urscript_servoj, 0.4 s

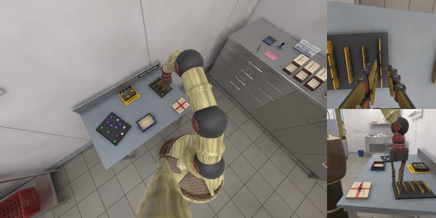R joints -29 42 29 74 0 35 61, 596 320 70, -1 -1 -100, -53 -85 1, 20. Torso joints 414. Base. Camera 35 210 999, 35 8 -93, 24 -97 0
servoj([-0.5143, 0.7294, 0.5055, 1.2959, -0.0011, 0.6136, 1.0730])
rq_move(216)
set_torso([0.414])
set_base([0.000, 0.000, 0.0000])

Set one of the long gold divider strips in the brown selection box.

servoj([-0.5129, 0.7680, 0.5103, 1.2722, -0.0011, 0.5940, 1.0716])
set_base([0.000, 0.000, -0.0001])
